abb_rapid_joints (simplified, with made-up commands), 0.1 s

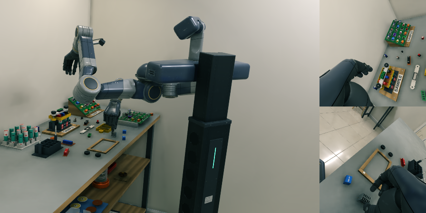R joints -22 75 -74 52 103 -78 -69, 345 235 49, 0 0 -100, -74 68 0, 14, tips 15 26 125, 15 68 125, 7 43 74, -10 40 66, -21 39 60. L joints 90 96 -46 95 96 -97 9, 394 428 330, 0 0 -100, -100 0 0, 96, tips 15 12 123, 21 -106 124, 4 -106 125, -13 -107 122, -28 -104 102. Torso joints 517. Base. Camera -1182 1041 650, 79 -56 -26, -56 -82 9
T_ROB_R: MoveAbsJ [-21.7,75.4,-74.4,51.9,102.9,-78.3,-69.3], v10, fine, tool0;
T_ROB_R: g_MoveTo 14.5;
T_ROB_R: Set_thumb [14.9,26.1,124.6];
T_ROB_R: Set_index [14.8,68.0,125.3];
T_ROB_R: Set_middle [6.7,43.1,74.4];
T_ROB_R: Set_ring [-10.0,40.2,65.9];
T_ROB_R: Set_little [-21.2,38.8,59.6];
T_ROB_L: MoveAbsJ [89.9,96.4,-45.6,94.8,95.7,-96.8,9.4], v10, fine, tool0;
T_ROB_L: g_MoveTo 96.0;
T_ROB_L: Set_thumb [15.1,12.0,123.1];
T_ROB_L: Set_index [21.1,-105.7,124.2];
T_ROB_L: Set_middle [4.0,-106.2,125.3];
T_ROB_L: Set_ring [-12.5,-106.9,121.5];
T_ROB_L: Set_little [-28.1,-104.4,102.2];
Set_torso [516.5];
Set_base [0.0,0.0,0.0];

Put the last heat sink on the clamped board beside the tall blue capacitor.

T_ROB_R: MoveAbsJ [-21.8,74.9,-74.4,51.6,102.7,-77.9,-69.7], v20, fine, tool0;
T_ROB_R: g_MoveTo 14.2;
T_ROB_R: Set_thumb [15.1,26.1,124.7];
T_ROB_R: Set_index [14.6,67.8,125.2];
T_ROB_R: Set_middle [6.6,43.2,74.6];
T_ROB_R: Set_ring [-10.0,40.1,65.9];
T_ROB_R: Set_little [-20.8,38.8,59.6];
